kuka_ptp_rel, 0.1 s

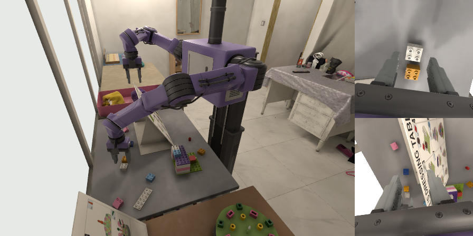R joints 130 69 65 130 -36 -111 19, 380 -241 343, 0 0 -100, -97 26 0, 47. L joints 92 -1 46 59 -45 -64 -50, 556 20 58, 0 1 -100, 88 -48 -1, 51. Torso joints 827. Base. Camera 615 673 667, -41 -75 -53, -88 48 0

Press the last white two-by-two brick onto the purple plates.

; hold
